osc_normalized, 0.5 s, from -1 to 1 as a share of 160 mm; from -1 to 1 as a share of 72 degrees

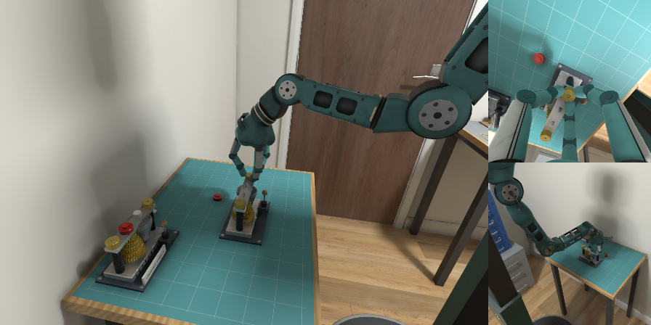R 514 -114 104, 6 -2 -100, -99 9 -6, 18, tips 0 -19 152, 14 8 152, -15 8 152. Base. Camera 419 497 461, 16 -87 -47, -98 -20 3

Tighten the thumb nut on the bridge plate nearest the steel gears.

[-0.001, -0.004, 0.007, -0.044, 0.012, 0.668, 0.68, 0.000, -0.031, 0.009, 0.038, 0.017, 0.010, -0.031, 0.019, 0.007, 0.000, 0.000, 0.000]
